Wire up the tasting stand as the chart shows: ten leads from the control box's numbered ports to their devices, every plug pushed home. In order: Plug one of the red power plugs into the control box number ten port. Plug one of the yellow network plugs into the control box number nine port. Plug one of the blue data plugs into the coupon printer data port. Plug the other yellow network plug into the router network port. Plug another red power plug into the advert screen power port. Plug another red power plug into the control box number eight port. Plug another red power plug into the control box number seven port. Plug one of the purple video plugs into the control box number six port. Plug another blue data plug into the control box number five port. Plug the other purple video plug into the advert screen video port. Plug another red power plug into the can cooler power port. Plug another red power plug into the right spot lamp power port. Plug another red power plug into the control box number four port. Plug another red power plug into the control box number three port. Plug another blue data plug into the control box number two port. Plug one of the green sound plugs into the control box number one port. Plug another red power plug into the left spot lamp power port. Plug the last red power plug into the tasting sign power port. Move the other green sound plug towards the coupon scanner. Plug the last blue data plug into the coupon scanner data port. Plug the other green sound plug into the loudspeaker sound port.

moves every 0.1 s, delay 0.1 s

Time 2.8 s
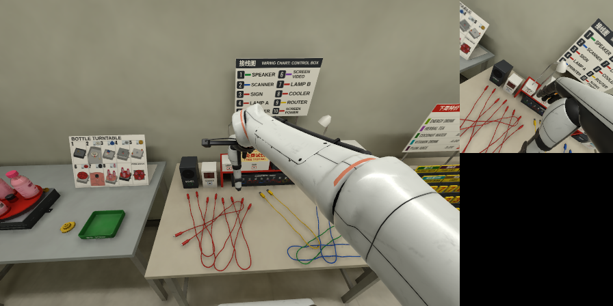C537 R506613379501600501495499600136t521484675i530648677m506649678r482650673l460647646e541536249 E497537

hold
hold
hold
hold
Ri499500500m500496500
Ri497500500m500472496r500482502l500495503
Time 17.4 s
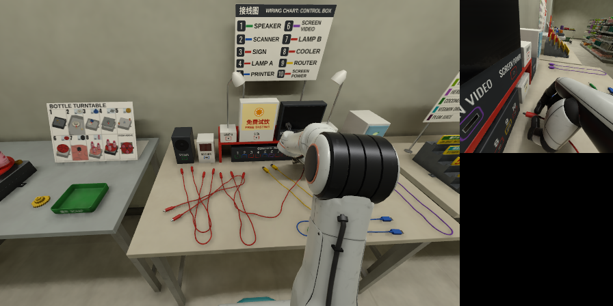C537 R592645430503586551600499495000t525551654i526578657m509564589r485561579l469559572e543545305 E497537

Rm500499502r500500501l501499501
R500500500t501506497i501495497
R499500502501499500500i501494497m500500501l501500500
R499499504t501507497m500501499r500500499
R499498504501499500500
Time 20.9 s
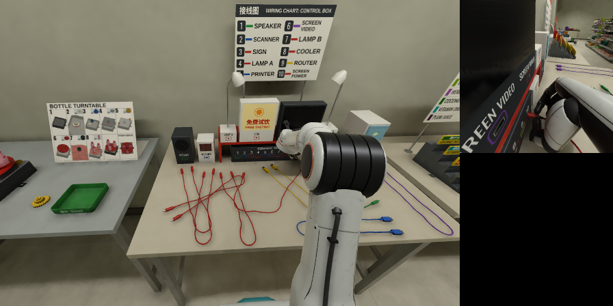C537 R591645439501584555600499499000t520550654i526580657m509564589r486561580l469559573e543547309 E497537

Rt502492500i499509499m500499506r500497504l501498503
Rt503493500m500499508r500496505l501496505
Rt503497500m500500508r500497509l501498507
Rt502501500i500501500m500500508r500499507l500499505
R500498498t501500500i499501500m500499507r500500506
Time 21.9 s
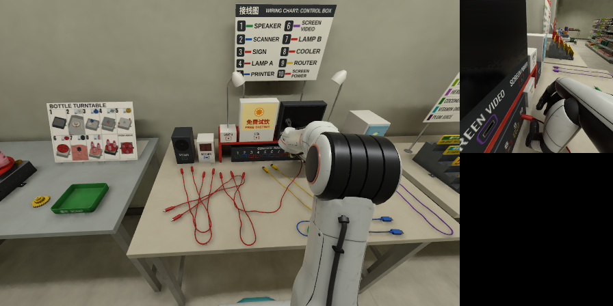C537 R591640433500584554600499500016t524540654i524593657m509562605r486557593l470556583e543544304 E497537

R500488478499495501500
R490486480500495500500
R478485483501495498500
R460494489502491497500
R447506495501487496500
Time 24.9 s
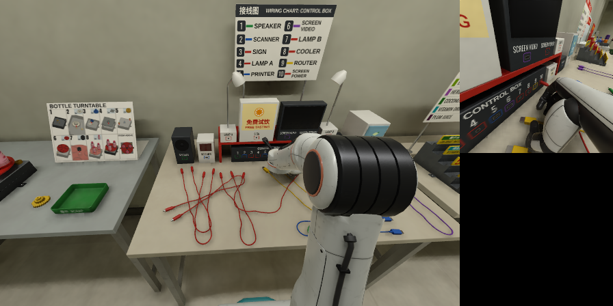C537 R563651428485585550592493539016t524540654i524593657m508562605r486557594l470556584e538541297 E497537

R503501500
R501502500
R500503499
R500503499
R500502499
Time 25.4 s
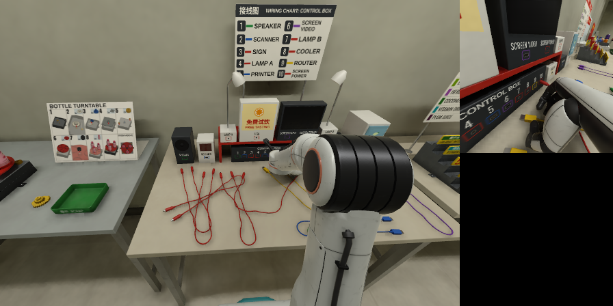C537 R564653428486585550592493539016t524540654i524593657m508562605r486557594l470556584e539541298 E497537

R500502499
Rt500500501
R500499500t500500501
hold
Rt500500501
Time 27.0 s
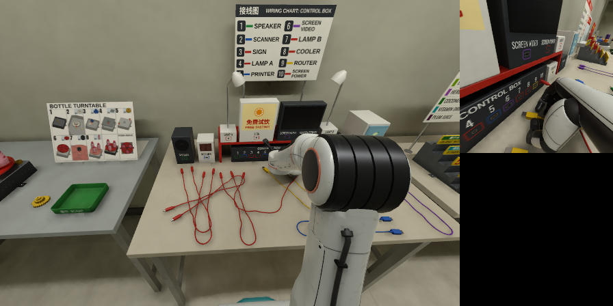C537 R564653429485585550592493539006t525546654i525585657m508562605r486557594l470556584e539541299 E497537

Rt500504500i501494499
Rt500499500i500499499
Rt500503499i501495498m500500499r500500498l500500499
Rt500508496i501491495m500500495r500500496l500500496
Rt500508497r500500496l501500496
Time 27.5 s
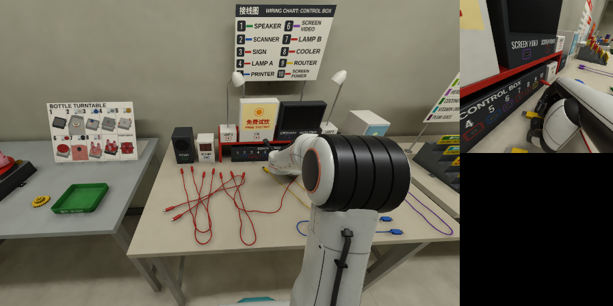C537 R564653429485585550592493539003t525548654i526581657m509562605r486557594l470556584e539542299 E497537

Rt500505499i501495498m500500495r500500496l501501496
Rt500505499m500500496r500500496l501501496
Rm500500496r500500496
R500498500501500500500m500500496r500501496l500501497
R500490499502500500500m500500496r500501496l500501497
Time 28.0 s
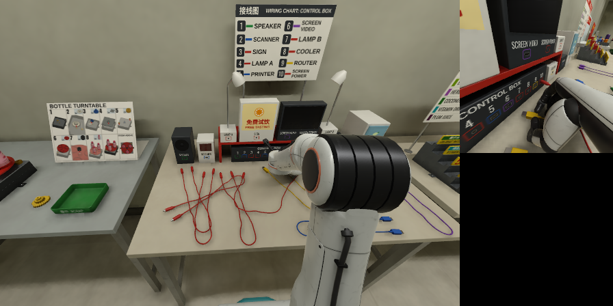C537 R564653429486585550592493539001t525548654i526580657m509562597r486557587l470557578e539541299 E497537

R501480498503501499500m500500496r499501496l500501497
R508472494504507499500i501494497m500500496r499501496l500501497
R516473489503513499500
R524483486500517500500t501506498m500501497r500502498l500501498
R529493486498519501500t501507497i501493497m500502498
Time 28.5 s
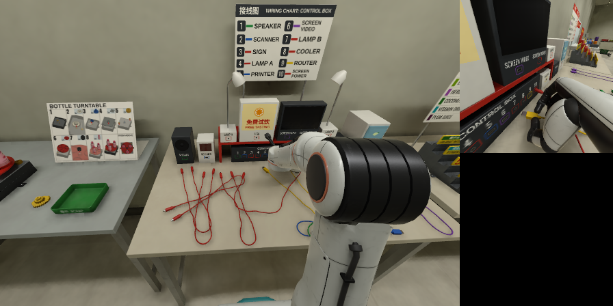C537 R567644428490583555594490532001t524548655i526580657m509562591r486558581l469559573e538539293 E497537

R529502494497520501500t501508497i501492496r500502499
R527506504497520502500t501509496i501491495
R516508515497515502500t501510496i502490495
R505507521498509501500t501511495i502489494r499501499
R500504515
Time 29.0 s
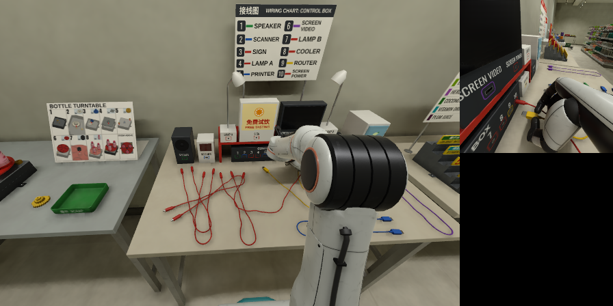C537 R582643426507585553600494497002t525549654i526579657m509564589r486560580l469559572e539543301 E497537

hold
R500498499501500500500
R500499499t501508497i502492496
Rt500505498i501495497
hold
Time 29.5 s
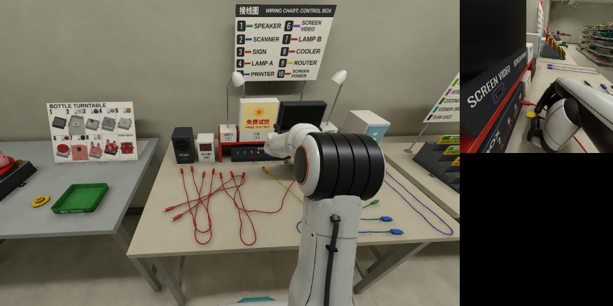C537 R582645430509585552600494493002t524549654i526579657m509564589r485561579l469559572e539545306 E497537

hold
R500499504t501506498i501493497
R500499509t501508497i502491496
R500500508t501509497
R500499505
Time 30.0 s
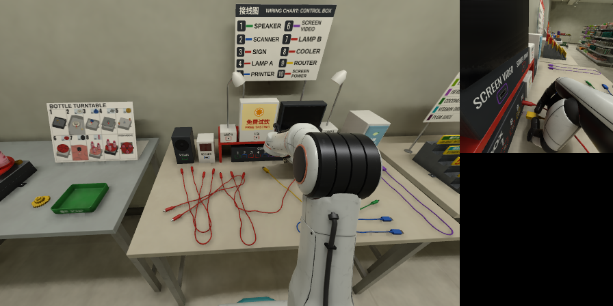C537 R582645433509585552600494493002t524549654i526580657m509564589r485561579l469559572e539546307 E497537

R500498503
R500499503
R500499503
R500499503
Rt501510496i501490495
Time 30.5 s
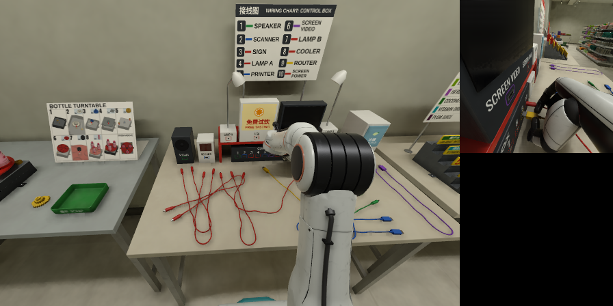C537 R582645435509585552600494493002t524549654i526580657m509564589r485561579l469559572e539547309 E497537

Rt502512495i502488494
Rt502514494i502486492
Rt502516493i503484491
Rt503520490i504480488
Rt504523488i505478486
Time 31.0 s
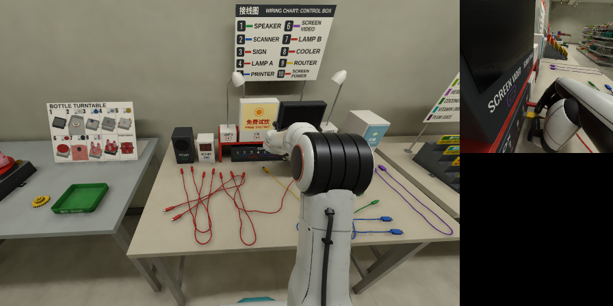C537 R582645436509585552600494493001t524549654i526580657m509564589r485561579l469559572e539547310 E497537

R499500501t504524488i505477486
R499499502501501500500
R499499504501502500500
R498499506500503500500
R497499507
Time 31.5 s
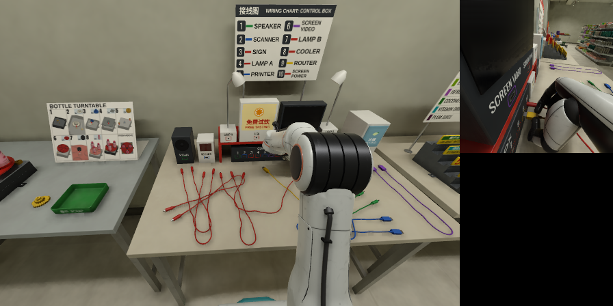C537 R582645436510584553599494491001t523549654i526580657m509564589r485561579l469559572e538548311 E497537

R497499508500502499500
R498499509
R498499510
R498499510
hold
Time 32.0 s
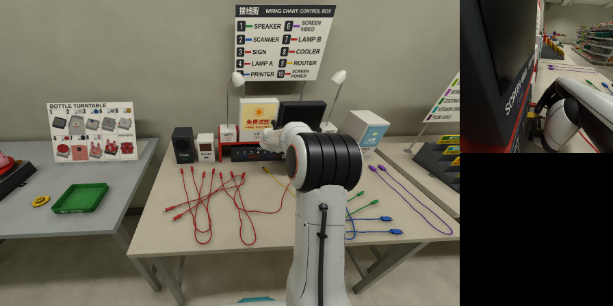C537 R581644439512585552599493487001t522550654i526580657m509564589r485561579l469559572e538550314 E497537

hold
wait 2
R499500503500500500500t503512495i502487493
R500499499t500499500i500499500
R500498498500500500500i500501500
R499497499t500498500i500502500
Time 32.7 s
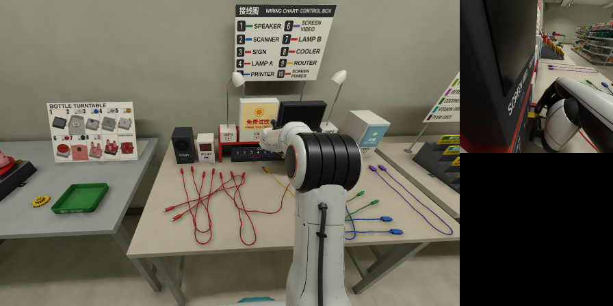C537 R582644438513584552599493487001t521550654i526580658m509564589r485561579l469559572e538549313 E497537

R498497499t500498500i500502500
R499497499t500497500i500502499
Rt501495500i499507498m500499506r500498505l501498505
R500498499t502497500m500499508l500498505
Rt503499500i499504499m500500508r501496506l501497508
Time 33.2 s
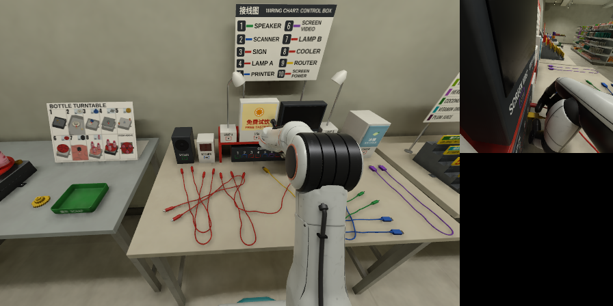C537 R581643438513584552599493487008t521546654i525586657m509563590r485560581l469559573e538549313 E497537

Ri500499500m500500508r500498507l500499505
R500499498t502498501i500501500m500500503r500499506l500500504
R500495494t501496501i500503500m500500503r500501505l501500502
R501490488500499500500m500500503r500500503l501500502
R503488482500495502500m500500503r500500503l501500502
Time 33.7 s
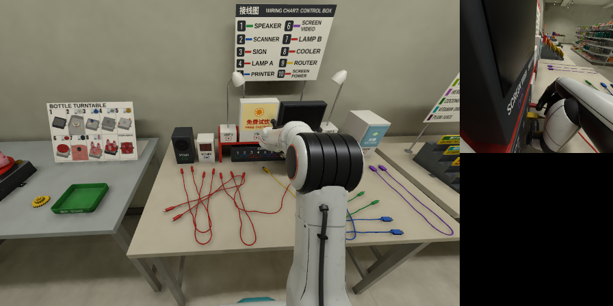C537 R581643437513584552599493487013t524543655i525591656m509563600r486557591l469556581e538549312 E497537

R505489479500490504500m500500503l500500502
R505489478500488505500
R506488478501489504500m500499502l501499501
R513486479501496502500
R523487479501504501500
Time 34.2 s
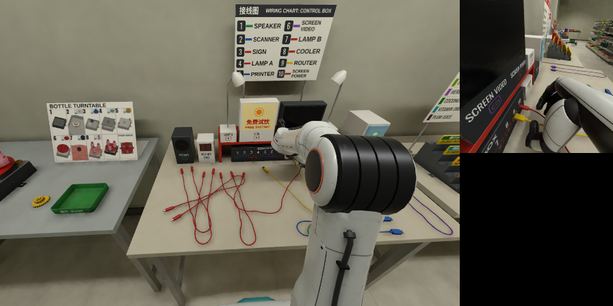C537 R583637427499584554600499503016t524540655i525593657m509562605r486557594l469556584e540541296 E497537

R538494482501512501500
R550504486500517500500
R555513490500518499500
R551519492499517499500
R537525496498514499500
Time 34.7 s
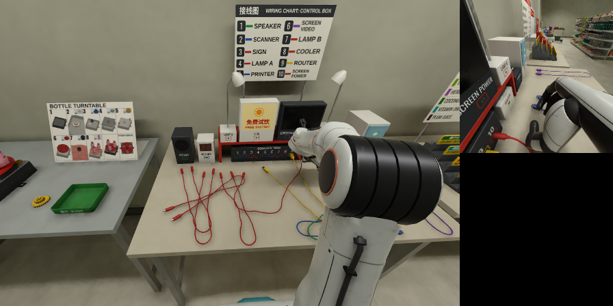C537 R605636419510584554598500482016t524540655i525593657m509562605r486557594l470555584e544541296 E497537

R522527499498510499500
R510518500498505499500
hold
hold
hold
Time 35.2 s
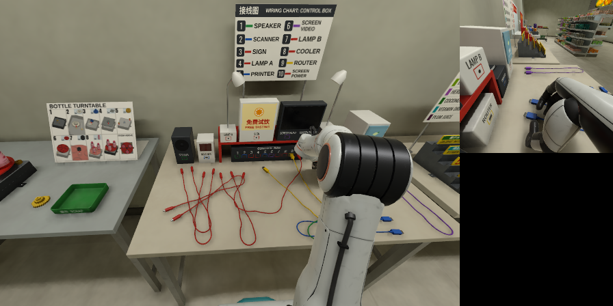C537 R617647417517585549595499468016t524540655i525593657m509562605r486557594l470555584e548546306 E497537

hold
hold
R499499500
hold
hold
hold
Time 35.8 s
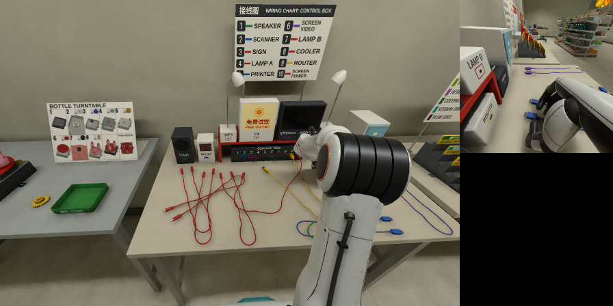C537 R616646418518585549595499468016t524540655i525593657m509562605r486557594l470555584e548546306 E497537

hold
R501501500
R502503500500501500500
R502504500
R502504501
R502504501501501500500
R502504500
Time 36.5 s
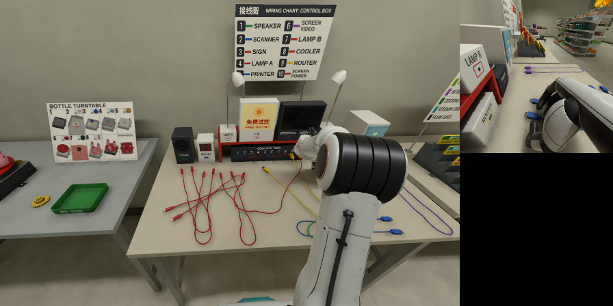C537 R617648418518585549594499467016t524540655i525593657m509562605r486557594l470555584e549547308 E497537

R502503500500501500500
R501502500
R499502500
R498502500
R497502500
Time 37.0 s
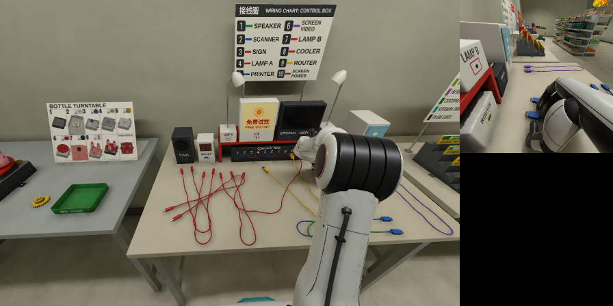C537 R618650419519585549594499466016t524540655i525593657m509562605r486557594l470555584e549548309 E497537

R496501500
R496501500
R497502500
R498503500
R499503500
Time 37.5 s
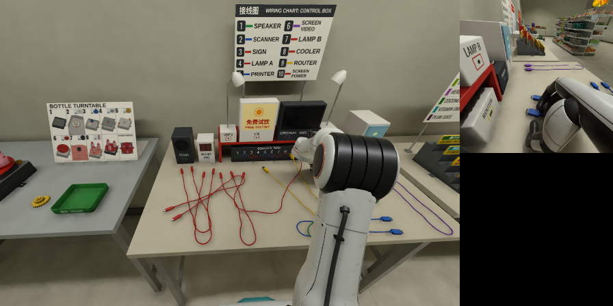C537 R616652420519585549594499466016t524540655i525593656m509562605r486557594l470555584e549548310 E497537

R500502499
R500502499
R500502499
R500499499
hold
hold
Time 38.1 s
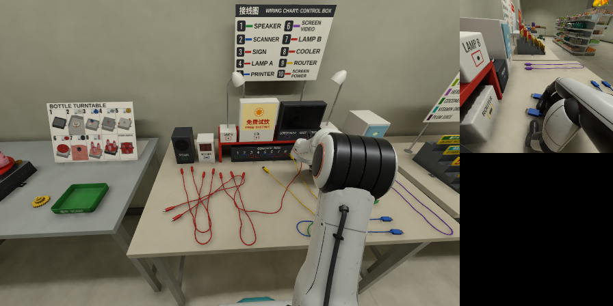C537 R616653420519585549594499466015t525541655i525593656m509562605r486557594l470555584e549549311 E497537

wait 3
Rt500501500i500499500
R500500499t500505500i500495500
hold
Ri500495500
Ri500495500
Rt499502500i500495500
Rt499502500i500495500
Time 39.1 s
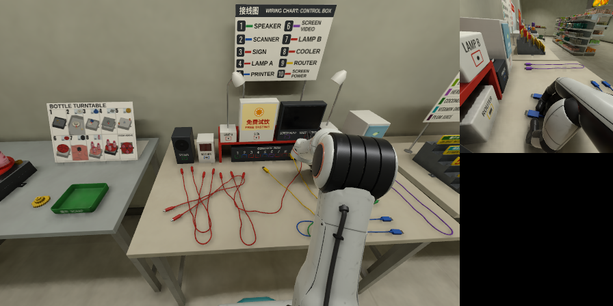C537 R616653420519585549594499466008t525545655i525587657m509561605r486557594l470555584e549549311 E497537

Rt499503500i500495500
Rt500504500i501495500
Rt500499500i500499500
Rt500503498i501496497m500500498r500500498l500500499
Rt500508496i501492495m500500495r500500496l501500496
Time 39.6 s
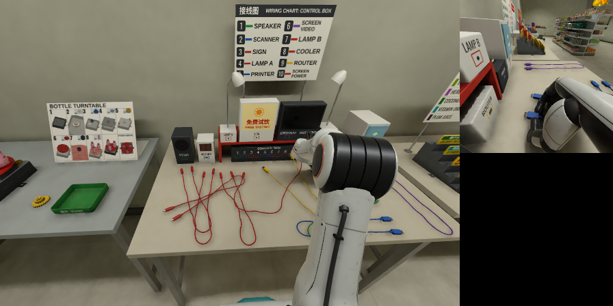C537 R616653420519585549594499466004t525547655i526582657m509561605r486557594l470555584e549549311 E497537

Rr500500496
Rt500505498i501496498m500500495r500500496l501501496
Rt500503499i500497499m500500495r500500496l501501496
Rr500500496
R500497499m500500496r500501496l500501497
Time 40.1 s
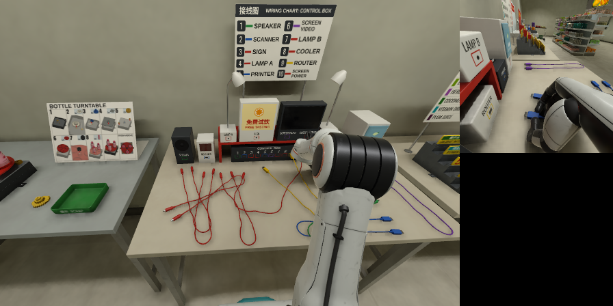C537 R616653420519585549594499466003t525548654i526582656m509562598r486557588l470556579e549549311 E497537

R500488499502500500500t500505499i501495498m500500496r500501496l500501497
R504477500503499499500
R521471502502497500500i501494498m500501496r499501496l500501497
R539474504501495502500i501495498
R552484506499493503500t501506498m500501497r499502498l500501498
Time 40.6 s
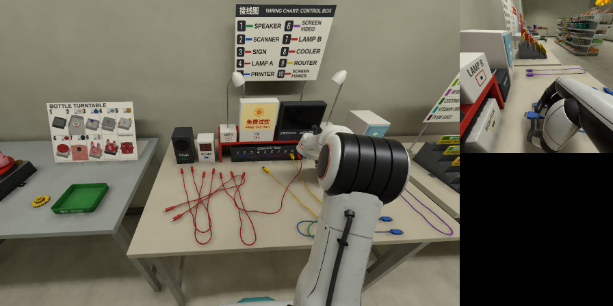C537 R620646420518584552595499468003t524548655i526582657m509562592r486558582l470558574e550547307 E497537

R556494508498492501500t501507497i501494497m500502498r500502499l500501499
R556501515499490499500t501508496i501492496r500502499
R549504522500490499500t501509496i501491496m500501500r500502499
R531506527500491498500t501510496i502490495
R512506527501492497500t501511496i502489495
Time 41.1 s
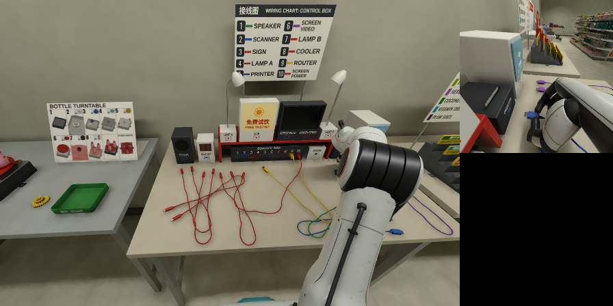C537 R647643428507586551599501483003t525548654i526581657m509564589r486560580l469559572e563554312 E497537

R502503517
hold
hold
Rt501507497i502493496
R499499500t501504498i501495497m500500499r499501499
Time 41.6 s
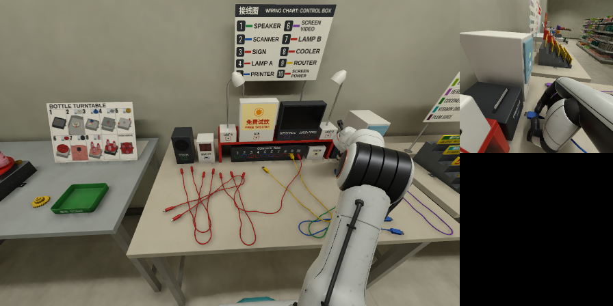C537 R650645435506586551600499490003t525549654i526581657m509564589r486561580l469559572e566558317 E497537

hold
hold
Rt500505498
hold
hold
R499499500500499500500
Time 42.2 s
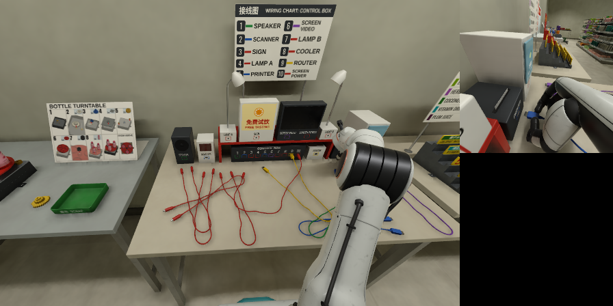C537 R650645435506585552600499490004t525548654i526581656m509564588r485561579l469559572e566559317 E497537

R499499505500497500500t500508497i501493497m500500501
R499498509500496500500t500509496i501492496
R499498508t501510496i502491496
R499498505
R499498503t501509497
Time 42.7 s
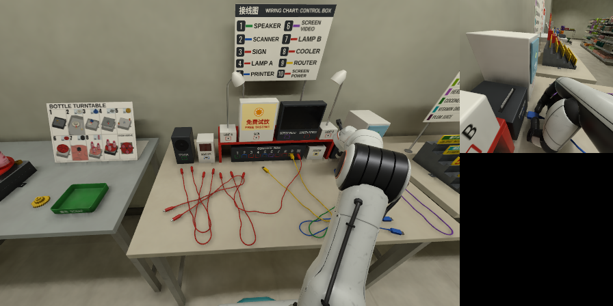C537 R650645439504586551600499494003t525548654i526581657m509564589r485561579l469559572e567560318 E497537

R499499503
R499499503
R499499504
R499498503t501511496i501489495
Rt502513495i502487494
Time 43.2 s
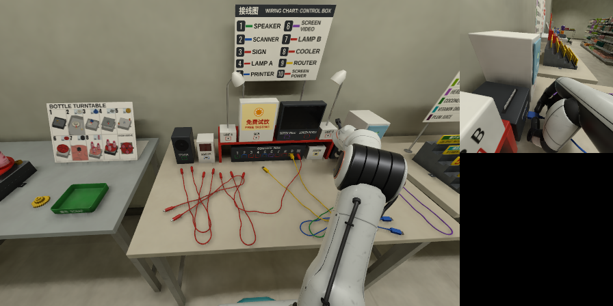C537 R650645441504586551600499494003t524549654i526581657m509564589r485561579l469559572e567561319 E497537

Rt503515494i503486493
Rt503516493i503484491
Rt504521490i504479488
Rt504522489i504478487
Rt504523488i505477486
